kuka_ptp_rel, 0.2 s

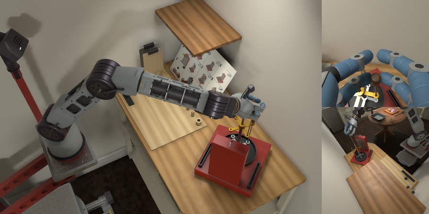R joints 41 36 66 52 47 18, 988 -419 426, 81 6 -58, 8 -100 1, 4, tips 18 -10 147, 18 10 147, -18 13 144, -18 -12 144. Torso joints 391. Base. Camera 336 -1010 1421, 26 59 -77, 89 -45 -5

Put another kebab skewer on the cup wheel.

PTP_REL {A1 -0.05, A2 0.69, A3 3.67, A4 3.48, A5 -2.58, A6 -4.93}
